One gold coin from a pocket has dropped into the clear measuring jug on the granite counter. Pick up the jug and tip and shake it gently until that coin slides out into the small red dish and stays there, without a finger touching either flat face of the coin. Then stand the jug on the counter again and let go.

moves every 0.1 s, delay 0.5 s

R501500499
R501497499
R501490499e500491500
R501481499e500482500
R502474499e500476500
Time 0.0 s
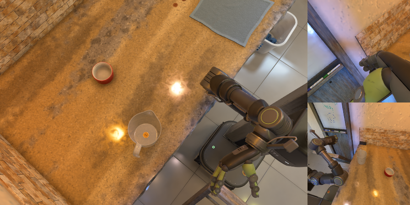C573 R552668241502534406401510502084t516498613i525600610m507602614r489602610l471598591e557706334

R502474499e500476499
R501477499e500479500
R501485499e500484502
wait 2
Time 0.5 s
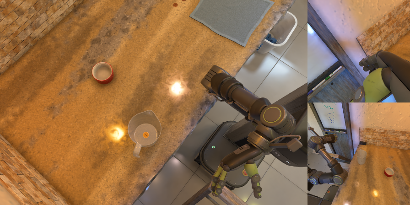C573 R551662241502534406401510502084t516498613i525600610m507602614r489602610l471598591e557702334

hold
hold
R501499499
hold
R500499499
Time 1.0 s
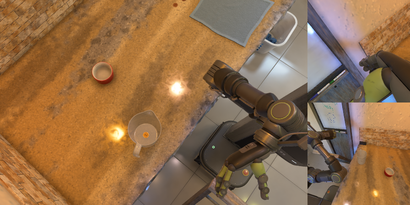C573 R552654241502534406401510502084t516498613i525600610m507602614r489602610l471598591e557693334

R496497498497500499500
R490494496493501498500
R482490494488501497500
R473486494484502496500
R465484495480503495500
R458483498476504496500
R452484503474505497500
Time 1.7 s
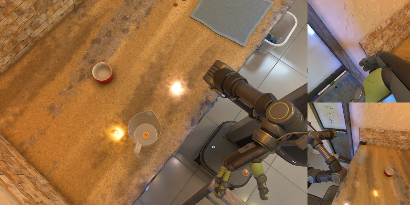C573 R551654241502531405401511502084t516498613i525600610m507602614r489602610l471598591e557693334

R447486510473505498500
R444490516474505500500
R444495523475506502500
R447500528477505505500e506523512
R453506533480504508500
